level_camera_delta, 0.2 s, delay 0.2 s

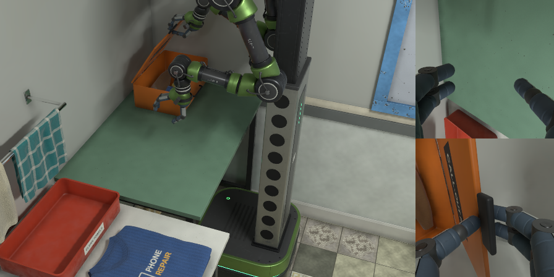R -147 1060 2208, -81 51 30, -48 -86 17, 10, tips 0 -14 143, 12 13 145, -12 15 145. L -157 1209 1755, -53 83 19, 78 56 -28, 70, tips 0 44 146, 12 -43 147, -12 -43 147. Base. Camera 1401, 1 60 80, 100 -1 0

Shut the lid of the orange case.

R527518490500500500493t500504500i500498500m500497500 L500500500500500500501t500500500i500500500m500500500 B500500500
